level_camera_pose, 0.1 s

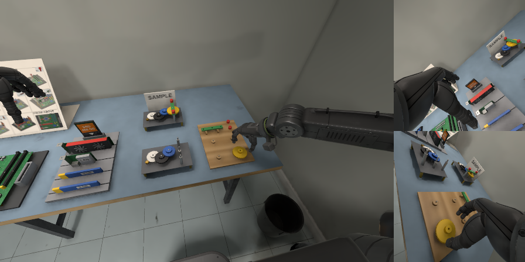R 170 462 359, 0 100 0, -72 0 70, 53, tips 12 6 105, 20 72 105, 5 73 106, -8 34 55, -18 33 50. L -391 229 294, 0 100 0, 21 0 -98, 81, tips 13 10 103, 18 -89 104, 3 -90 105, -11 -90 102, -24 -88 86. Base. Head -12 47. Camera 532, 0 73 68, 100 0 0
R542616340500600500428500570053t500500500i500500500m500500500r500500500l500500500 L402557324500600500521500402081t500500500i500500500m500500500r500500500l500500500 B500500500 E500500

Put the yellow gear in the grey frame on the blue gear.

R542616340500600500428500570054t500499500m500501500 E501499
